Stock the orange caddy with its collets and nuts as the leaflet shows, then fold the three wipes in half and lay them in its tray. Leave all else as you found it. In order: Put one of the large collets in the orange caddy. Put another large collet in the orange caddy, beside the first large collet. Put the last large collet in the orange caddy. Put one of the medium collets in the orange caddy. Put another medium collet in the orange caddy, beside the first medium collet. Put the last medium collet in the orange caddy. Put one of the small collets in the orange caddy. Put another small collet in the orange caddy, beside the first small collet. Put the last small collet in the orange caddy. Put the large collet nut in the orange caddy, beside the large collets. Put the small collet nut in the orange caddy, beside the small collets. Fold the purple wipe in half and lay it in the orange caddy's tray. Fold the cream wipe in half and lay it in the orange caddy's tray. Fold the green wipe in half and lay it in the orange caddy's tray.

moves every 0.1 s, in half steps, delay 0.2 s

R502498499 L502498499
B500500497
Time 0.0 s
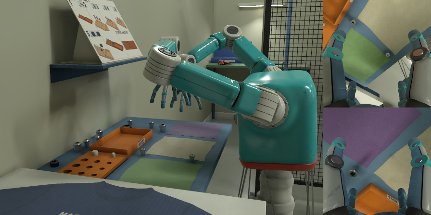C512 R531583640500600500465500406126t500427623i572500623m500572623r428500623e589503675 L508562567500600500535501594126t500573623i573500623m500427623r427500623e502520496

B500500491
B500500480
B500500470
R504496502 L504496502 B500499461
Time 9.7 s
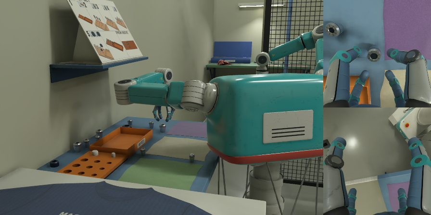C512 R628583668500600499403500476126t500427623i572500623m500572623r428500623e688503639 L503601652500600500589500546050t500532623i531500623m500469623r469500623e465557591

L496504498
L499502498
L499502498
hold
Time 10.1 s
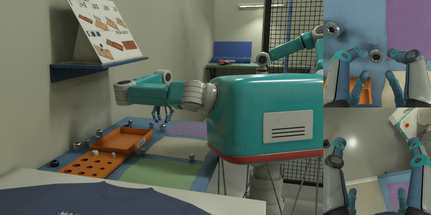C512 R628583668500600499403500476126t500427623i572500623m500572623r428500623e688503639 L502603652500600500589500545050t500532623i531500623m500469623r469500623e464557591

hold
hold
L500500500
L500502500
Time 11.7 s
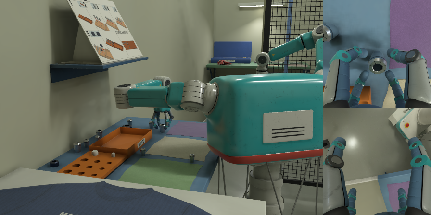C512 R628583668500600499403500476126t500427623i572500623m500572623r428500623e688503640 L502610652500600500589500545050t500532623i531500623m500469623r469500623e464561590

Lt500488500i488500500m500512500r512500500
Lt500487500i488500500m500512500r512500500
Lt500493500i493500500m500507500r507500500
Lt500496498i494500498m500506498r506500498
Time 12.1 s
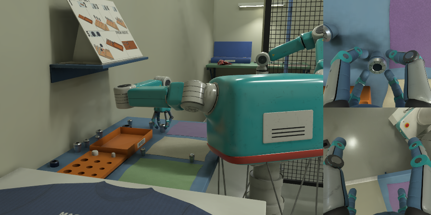C512 R628583668500600499403500476126t500427623i572500623m500572623r428500623e688503640 L502610652500600500589500545041t500527623i528500623m500472623r472500623e464561590

Lt500493496i489500495m500510495r510500495
Lt500490495i486500493m500513493r513500493
Lm500512494
Lm500511495r512500495
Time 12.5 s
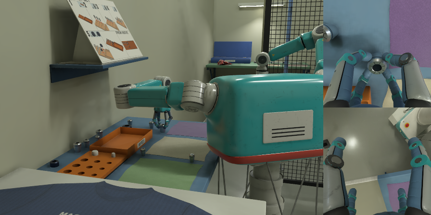C512 R628583668500600499403500476126t500427623i572500623m500572623r428500623e688503640 L502610652500600500589500545028t500521623i521500623m500480623r479500623e464561590

hold
hold
hold
hold
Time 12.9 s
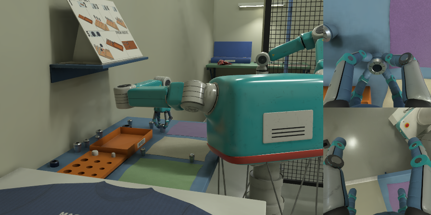C512 R628583668500600499403500476126t500427623i572500623m500572623r428500623e688503640 L502610652500600500589500545027t500520623i521500623m500480622r480500622e464561590

hold
hold
hold
L500494500
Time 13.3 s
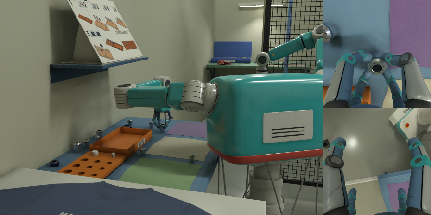C512 R628583668500600499403500476126t500427623i572500623m500572623r428500623e688503640 L502610652500600500589500545027t500520623i521500623m500480622r480500622e464561590

L500490500
L501482497
L501476497
L501468497
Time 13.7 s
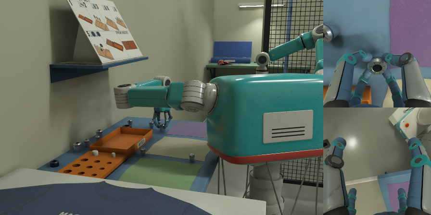C512 R628583668500600499403500476126t500427623i572500623m500572623r428500623e688503640 L502610652500600500589500545027t500520623i521500623m500480622r480500622e465560591

L502462496
L505460492t500490495i485501493m500513494r514501493
L508462490i485501493
L508468490i485501493r514501494
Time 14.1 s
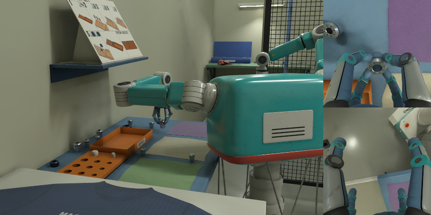C512 R628583668500600499403500476126t500427623i572500623m500572623r428500623e688503640 L502604652500600500589500545027t500520623i521500623m500480622r480500622e464558591

L506474491i485501493r513501494
L503482493
L501488494
hold
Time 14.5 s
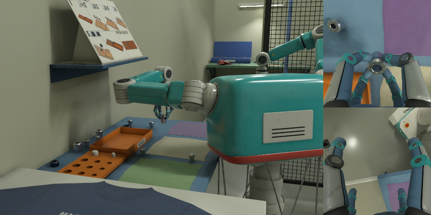C512 R628583668500600499403500476126t500427623i572500623m500572623r428500623e688503640 L503598650500600500589500545026t500520622i521500623m500480622r480500622e464555591

hold
hold
B500500504
B500500516
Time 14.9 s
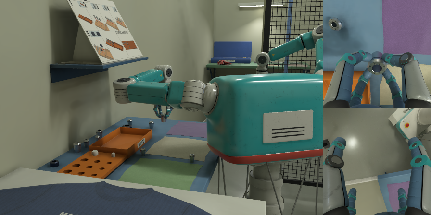C512 R628583668500600499403500476126t500427623i572500623m500572623r428500623e688503640 L503596650500600500589500546026t500520622i521500623m500480622r480500622e464554590

Li485501493r513501494 B500500533
R498496497 Li485501493r513501494 B500501548
L498498497i485501493r513501494 B500503557
Li485501493r513501494 B500504562
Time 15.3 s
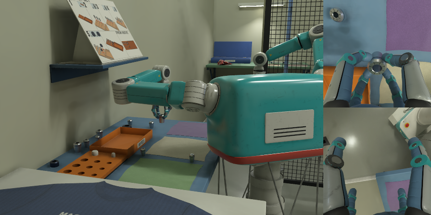C512 R623583669500600499404499471126t500427623i572500623m500572623r428500623e685503644 L499596645500600500587500550026t500520622i521500623m500480622r480500622e463554584

R499498498 Li485501493r513501494 B501507562
Li485501492r513501494 B501509556
L500496500i485501492r513502494 B501511546
Li485502493r513502494 B500513530
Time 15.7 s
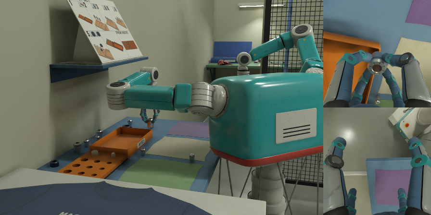C512 R602583672500600499411500454126t500427623i572500623m500572623r428500623e668503658 L486597625500600500576500565026t500520622i521500623m500480622r480500622e461554558

L503496501i485502493r513502494 B500515513
R506496498 L506496501i485502493r513502494
Li485502493r513502494
Li485502493r513502494
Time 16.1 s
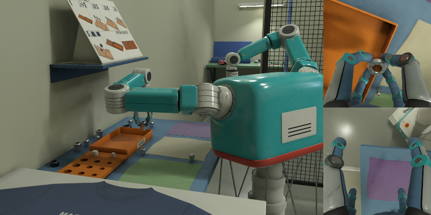C512 R591584672500600499416500446126t500427623i572500623m500572623r428500623e658503665 L479597615500600500569500572026t500520622i521500622m500480622r480500622e462554545

L500496500i485502493r513502494
Li485502493r513502494
Li485502493r513502494
Li485502493r513502494
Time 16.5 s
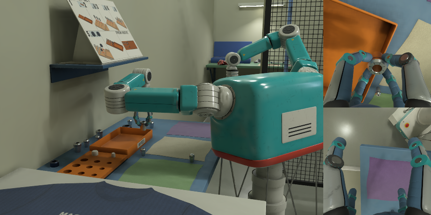C512 R591583672500600499416500445126t500427623i572500623m500572623r428500623e658503665 L480597615500600500569500572026t500520622i521500622m500480622r480500622e462554546

Li485502493r513502494
Li485502493r513502494
Li485502493r513502494 B500500500
L500496496i485502493r513502494
L497496492i485502493r513502494
L496496483500502500500i485502493r513502494
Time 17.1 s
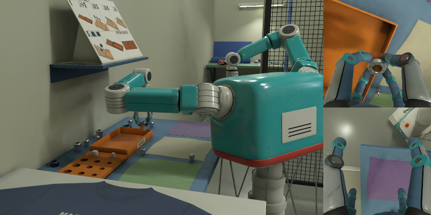C512 R591583673500600499416500445126t500427623i572500623m500572623r428500623e658503666 L479597615500600500569500572026t500520622i521500622m500480622r480500622e462554546

L493496474i485502493r513502494
L487498465500502500500i485502493r513502494
L484496456500504500500i485502493r513502494
L480496446500506500500i485502493r513502494
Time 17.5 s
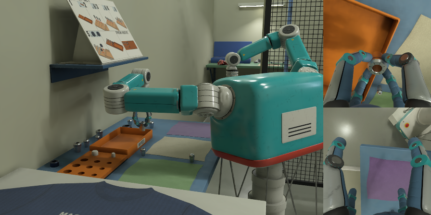C512 R591583673500600499416500445126t500427623i572500623m500572623r428500623e658503666 L478597612500600500570500572026t500520622i521500622m500480622r480500622e461554543

L477496438i485502493r513502494
L473498432500504500500i485502493r513502494
L471498428500506500500i485502493r513502494
L470498427500508500500i485502493r513502494
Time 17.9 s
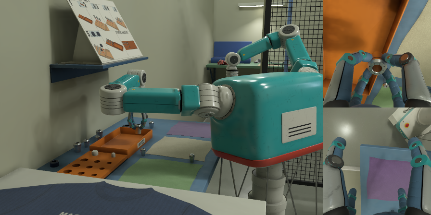C512 R591583672500600499416500445126t500427623i572500623m500572623r428500623e658503666 L474597601500600500572500569026t500520622i521500622m500480622r480500622e460552530

L468498428500506500500i485502493r513502494
L467498429500506500500i485502493r513502494
L463498431500508500500i485502493r513502494
L461498432500508500500i485502493r513502494
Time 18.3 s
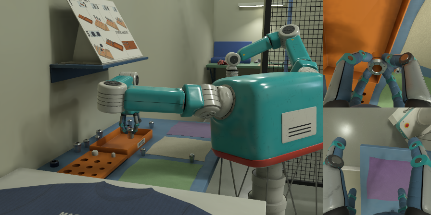C512 R591583672500600499416500445126t500427623i572500623m500572623r428500623e658503666 L467597585500600500575500566026t500520622i521500622m500480622r480500622e462546513

L460498433498508501500i485502493m500512495r513502494
L456498435498508501500i485502493r513502494
L455498436500506500500i485502493r513502494
L455498436500506500500i485502493r513502494
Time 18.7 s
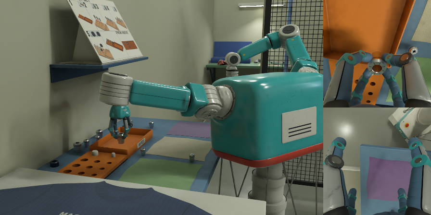C512 R591583672500600499416500445126t500427623i572500623m500572623r428500623e658503666 L458598570500600500579500561026t500520622i521500622m500480622r480500622e467537499

L453498437500508500500i485502493r513502494
L451498439500508500500i485502493r513503494
L450498440500508500500i485502493r513503494
L450498440501508502500i485503493r513503494
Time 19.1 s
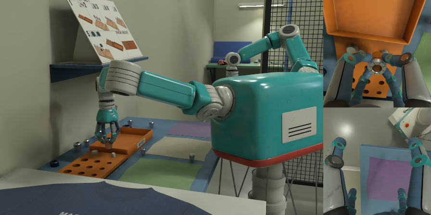C512 R591583672500600499416500445126t500427623i572500623m500572623r428500623e658503666 L448598556500600500582500557026t500520622i521500622m500480622r480500622e474528491

L451500441501506502500i485503493r513503494
L451500441498506501500i485503493r513503494
L450500440498506501500i485503493r513503494
L452500443500506500500i485503493r513503494
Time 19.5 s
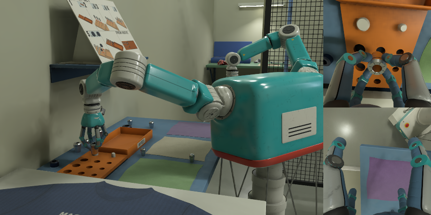C512 R591583672500600499416500445126t500427623i572500623m500572623r428500623e658503666 L435598542500600500586500552026t500520622i521500622m500480622r480500622e478522488

L456500445500506500500i485503493r513503494
L461502449i485503493r513503494
L466502458500504500500i485503493r513503494
L474502467i485503493r513503494
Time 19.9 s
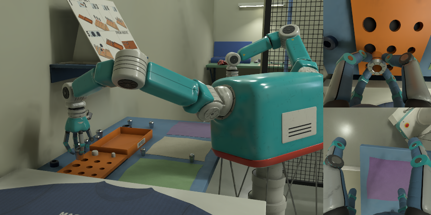C512 R591583672500600499416500445126t500427623i572500623m500572623r428500623e658503666 L426599531500600500588500548026t500520622i521500622m500480622r480500622e479522488

L481500474498502501500i485503493r513503494
L486498483498502501500t500490495i485503493r513503494
L492498488i485503493r513503494
L496496493i485503493r513503494
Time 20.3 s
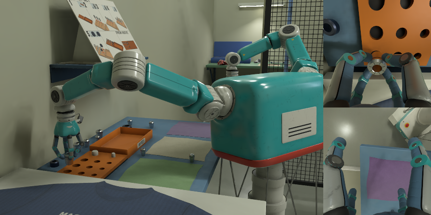C512 R591583672500600499416500445126t500427623i572500623m500572623r428500623e658503666 L419600523500600500589500546026t500520622i521500622m500480622r480500622e478523488

Li485503493r513503494
Li485503493r513503494
Li485503493r513503494
Li485503493r513503494
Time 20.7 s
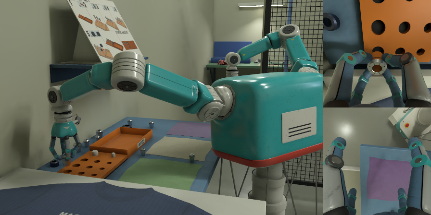C512 R591583672500600499416500445126t500427623i572500623m500572623r428500623e658503666 L418600522500600499589500546026t500520622i521500622m500480622r480500622e478524488

Li485503493r513503494
L502498499i485503493r513503494
Li485503493r513503494
L502502496i485503493r513503494
L502504496i485503493r513503494
L503506498i485503493r513503494
L503508498i485503493r513503494
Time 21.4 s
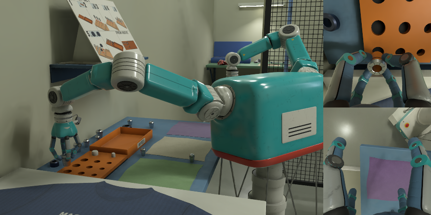C512 R591583672500600499416500445126t500427623i572500623m500572623r428500623e658503665 L418601522500600499589501546026t500520622i521500622m500480622r480500622e478524488

L501508497i485503493r513503494
L501508497i485503493r513503494
L502506499i485503493r513503494
L503506501i485503493r513503494
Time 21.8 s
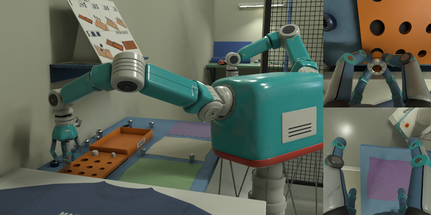C512 R591583672500600499416500445126t500427623i572500623m500572623r428500623e658503665 L419603521500600499589501546026t500520622i521500622m500480622r480500622e477524488

L500508500i485503493r513503494
L500508500i485503493r513503494
L502506499i485503493r513503494
L502506499i485503493r513503494
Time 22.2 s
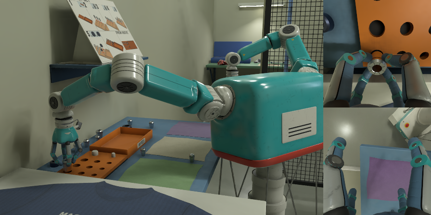C512 R591583672500600499416500445126t500427623i572500623m500572623r428500623e658503665 L419605521500600499589500546026t500520622i521500622m500480622r480500622e477525488

L501508497i485503493r513503494
L499508498i485503493r513503494
L500506500i485503493r513503494
L502506499i485503493r513503494
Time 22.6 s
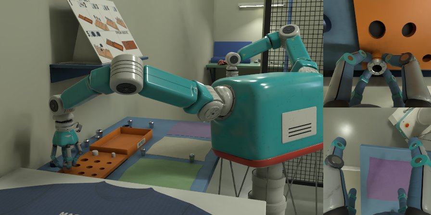C512 R591583672500600499416500445126t500427623i572500623m500572623r428500623e658503665 L419608521500600499589500545026t500520622i521500622m500480622r480500622e476526489

L502506499i485503493r513503494
L502496499i485503493r513503494
Li485503493r513503494
Li485503493r513503494
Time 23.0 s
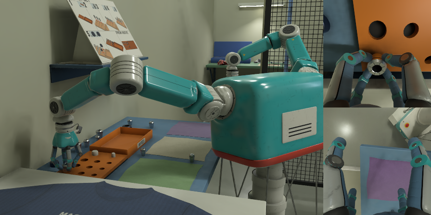C512 R591583672500600499416500445126t500427623i572500623m500572623r428500623e658503665 L419609522499600499589501546026t500520622i521500622m500480622r480500622e476526489

Li485503493r513503494
Li485503493r513503494
Li485503493r513503494
L501498497t500493497i490502496m500508496r509502496
Lt500498499i498500499m500502499r502500499
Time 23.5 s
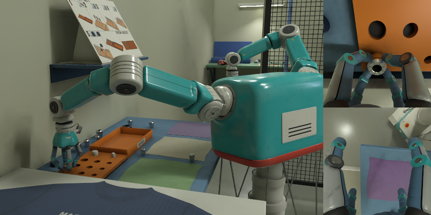C512 R591583672500600499416500445126t500427623i572500623m500572623r428500623e658503666 L419609522500600499589501545026t500520622i521500622m500480622r480500622e476526489

Lt500501500i501500500m500499500r499500500
Lt500502500i502500500m500498500r498500500
Lt500503500i503500500m500497500r497500500
Lt500505500i505500500m500494500r495500500
Lt500507500i506500500m500493500r494500500
